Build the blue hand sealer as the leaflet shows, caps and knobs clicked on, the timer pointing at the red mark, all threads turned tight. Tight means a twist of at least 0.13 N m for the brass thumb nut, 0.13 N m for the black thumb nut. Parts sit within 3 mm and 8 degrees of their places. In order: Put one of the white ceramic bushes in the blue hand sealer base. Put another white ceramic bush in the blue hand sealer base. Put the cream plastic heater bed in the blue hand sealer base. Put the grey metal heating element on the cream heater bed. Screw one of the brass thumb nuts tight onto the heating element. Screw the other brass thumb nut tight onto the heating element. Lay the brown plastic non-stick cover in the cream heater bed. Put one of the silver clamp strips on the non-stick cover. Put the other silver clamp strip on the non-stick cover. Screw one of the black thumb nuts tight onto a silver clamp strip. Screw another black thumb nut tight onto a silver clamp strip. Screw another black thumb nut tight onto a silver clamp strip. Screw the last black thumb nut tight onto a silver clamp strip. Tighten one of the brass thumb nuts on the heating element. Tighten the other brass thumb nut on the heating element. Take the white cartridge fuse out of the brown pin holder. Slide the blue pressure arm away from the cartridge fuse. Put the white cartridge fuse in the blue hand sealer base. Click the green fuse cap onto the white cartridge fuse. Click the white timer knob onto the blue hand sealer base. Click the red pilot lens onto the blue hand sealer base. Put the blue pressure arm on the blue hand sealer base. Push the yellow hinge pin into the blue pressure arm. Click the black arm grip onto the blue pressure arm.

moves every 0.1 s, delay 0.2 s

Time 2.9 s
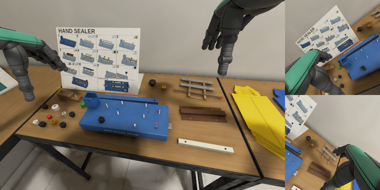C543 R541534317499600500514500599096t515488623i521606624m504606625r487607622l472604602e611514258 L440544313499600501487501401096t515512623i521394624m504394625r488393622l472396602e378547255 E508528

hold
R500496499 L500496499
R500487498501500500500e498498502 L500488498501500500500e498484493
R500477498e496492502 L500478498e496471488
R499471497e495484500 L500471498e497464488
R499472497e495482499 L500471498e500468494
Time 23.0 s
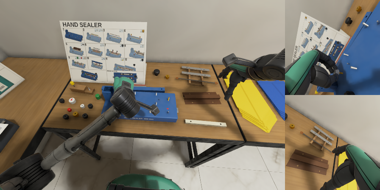C552 R583593333500600500525500597096t515488623i523606624m506606625r490540566l479539560e625555239 L476608335456585528481522404007t516465624i524442625m506446625r490457556l478458551e423599257 E504543

L499507500t501491497i498507497
Lt500497499i499502499m500501500
Lt500501500i500499500m500499500
Lt500502500i500499500m500498500
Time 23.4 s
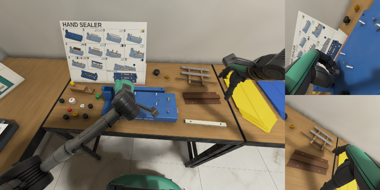C552 R583593333500600500525500597096t515488623i523606624m506606625r490540566l479539560e625555239 L476610335456585528481522404007t516465624i524441625m506446625r490457556l478458551e423600256 E504543

L499499500t501500500i500501500m500499500
L500493500t500501500i500500499m500499500
L500485499499502500500t500504500i500496500m500496500e500497508
L501474496496506497500t499511500i500490500m500487500r500501502l500500502e496495509
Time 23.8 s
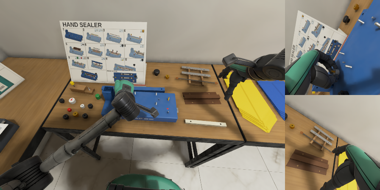C552 R583593333500600500525500597096t515488623i523606624m506606625r490540566l479539560e625555239 L476610335456585528481522404010t516467624i524440625m506444625r490457556l478458551e423599256 E504543

L499467494493511494500t499509500r500502506l501502505
L493464494491513493500t499504500i499495500r500501504l501503504
L485465495490514492500l501502504
L476469497489514491500r500502503l500500503
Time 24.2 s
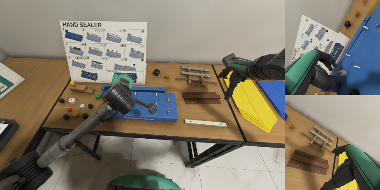C552 R583593333500600500525500597096t515488623i523606624m506606625r490540566l479539560e625555239 L476599334464589527472517406030t515476624i524431625m506433625r490459560l478459554e421597259 E504543

L467473500489514490500r500502504
L459479502490513489500m501500500l500500502
L452485504490513488500r500500502
L447495504490513489500e481495484
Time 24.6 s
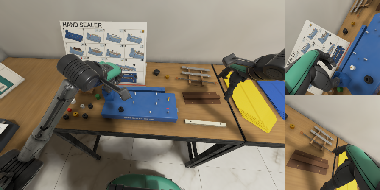C552 R583593333500600500525500597096t515488623i523606624m506606625r490540566l479539560e625555239 L466587333481596518455508411030t515476624i523431625m506432625r490461564l478460558e412594258 E504543

L446506503490512490500r500499501l500500501e485497482
L450521501492511493500r500499501e489500478
L456533499494509496500e492502476
L465543497496507499500
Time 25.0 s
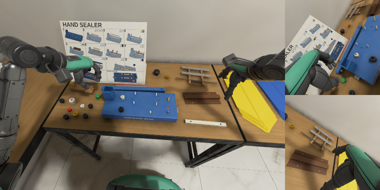C552 R583593333500600500525500597096t515488623i523606624m506606625r490540566l479539560e625555239 L445587334498600506441504420030t515476624i523431625m507432625r490460565l478461559e406592250 E504543

L473548496498506501500
L478549495499505502500
L481545495499503502500
L487533497500502502500
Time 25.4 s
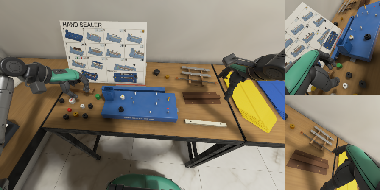C552 R583593333500600500525500597096t515488623i523606624m506606625r490540566l479539560e625555239 L431606332500600501432501426030t515476624i523431625m507432625r490460566l478461560e405594240 E504543

L493521498500501501500
L497510499
hold
hold
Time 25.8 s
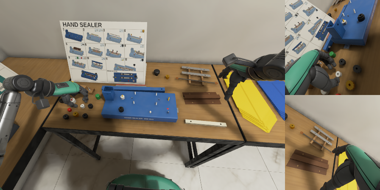C552 R583593333500600500525500597096t515488623i523606624m506606625r490540566l479539560e625555239 L426618330499600500430499428030t515476624i523431625m507432625r490460566l478461560e405595236 E504543

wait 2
R499501498499499500500t500503501i500494501m500497500 L500502500
R497502496t500508501i500489501m500492500 L500505500
R497503494t500512501i500486501m500488500 L500508500
R496504494499499500500t500511500i501488500m500488500 L500508500t500498500i500502500m500503500
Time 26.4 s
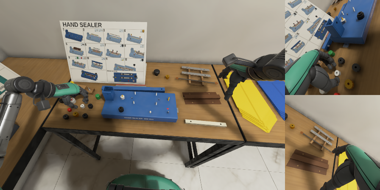C552 R583593333500600500524500597096t515489624i523601625m506604625r490540566l479539560e625555239 L426619331499600501431500428030t515476624i523431625m507432625r490460566l478461560e405595235 E504543

R496504493t500511500i501489500m500488500 L500507500t500496500i500505500m500505500
R495505491499498500500t500512500i500489500m500488500 L500505500
R494507489498498500500t500514500i500488500m500488500 Lt500497500i500505500m500505500
R492509487498498501500t500512500i500488500m500488500 Lt500497500i500505500m500505500
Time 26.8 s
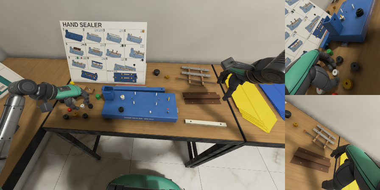C552 R581595330500600499523501597063t515506624i524583626m506587625r490540566l479539560e626554237 L426622331499600500430499428022t515473624i523435625m507436625r490460566l478461560e406595235 E504543

R491510485498498501500t500510500i500488500m500488500 L500500500t500497500i500505500m500505500
R491510485498497500500t500509500i500494500m500489500 Lt500497500i500505500m500505500
R490510485497497500500t500508500i500496500m501495500 Lt500497500i500505500m500505500
R490510485497497500500t500503500m501496500 Lt500501500i500505500m500505500
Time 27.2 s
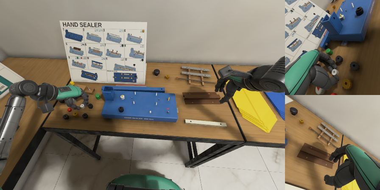C552 R578599324500600496520504598037t515519624i524570626m506573625r490540566l479539560e627552235 L426623331499600501431499428014t515470624i523440625m507441625r490460566l478461560e406595235 E504543

R491511484497497501500m500499500 L500498500t500497499i500501499m499501499
R491511484498497501500t500504499i500497499m500496499l500501499 L500497500t501490497i499503498m499503498r500500498l501500498
R490511484498498500500t500502500i500500499m500499500 L500493500t501482495i499505498m499505497r500500497
R491511485498498500500i500501500 L500490499t501483495i499507498m500507497l501500497
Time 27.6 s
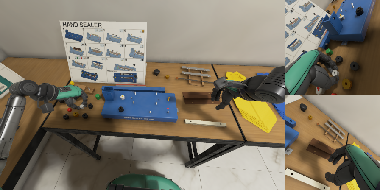C552 R574603318499600492516508598029t515524624i524568626m506568625r490540566l479539560e628551233 L426622331499600500430499428012t515470624i524443625m506444625r490460566l478461560e406595235 E504543

R492513488498498500500 L500489500i499508497m500508496r500500497
R494514490498498500500m500501500 L500491500i498509497m500509496r500500497l500500498
R494515491 L500494500r500500497l500500498
R495514492499499501500 Lr500500497l500500498
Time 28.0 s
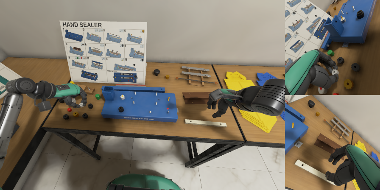C552 R570608312500599490513510599027t515526624i524568625m507567625r490540566l478539559e628552232 L426619331499600501431500428008t516467624i524443625m506444625r490460562l479460556e405595236 E504543

R496512494499499501500
R498510495499499500500 Lt500485495m499508496r500499497l500499498
R499509498
R500507499
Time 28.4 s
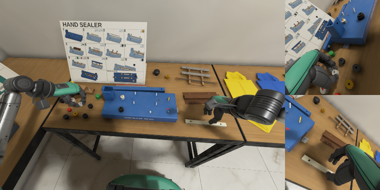C552 R569614309499599488511512599027t515526624i524568625m507568625r490540566l478539559e627553231 L426618331499600501431499428008t516467624i524443625m507444625r491460559l479460554e405594236 E504543

R500506500 Lr499499499l500499498
R500506500
hold
Lr500498499
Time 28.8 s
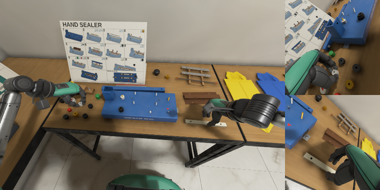C552 R568617309500599488511512599027t515526624i524568625m507568625r490540566l478539559e627554231 L426618331499600501431499428008t516467624i524443625m506444625r490459557l478459552e405594236 E504543

hold
hold
L500493500e501501503
L501484500e500499506
L505470500e496496511
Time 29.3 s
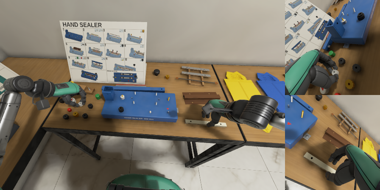C552 R568618309500599488511512599027t515526624i524568625m507568625r490540566l478539559e627554231 L426618331499600500431499428008t516467624i524443625m506444625r490457556l478459551e405595236 E504543

L510459500e494493517
L519455500e496494522
L530458500
L541467500
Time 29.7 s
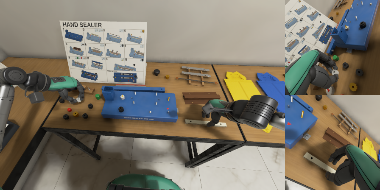C552 R568618309500599488511512599027t515526624i524568625m507568625r490540566l478539559e627554231 L429604331499600501431500428008t516467624i524443625m506444625r490457556l478459551e403593242 E504543

L548477500
R500500500 L553488500
L555495500500500499500
L556498501e523507521
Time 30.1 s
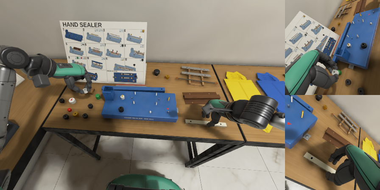C552 R568618309500599488511512599027t515526624i524568625m507568625r490540566l478539559e627554231 L446592331498600501431499428008t516467624i524443625m506444625r490457556l478459551e406592253 E504543

L556499501e526507521
L555500501501500499500e527506520
L555500500e528504519
L555500500e531503519
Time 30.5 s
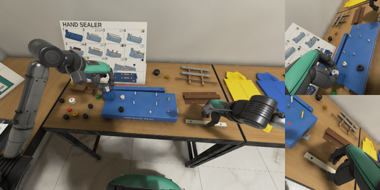C552 R568618309500599488511512599027t515526624i524568625m507568625r490540566l478539559e627554231 L470591332499600501431500428008t516467624i524443625m506444625r490457556l478459551e416594262 E504543

L555499501501500499500
L555500501
L555499500
L556499500e530494519
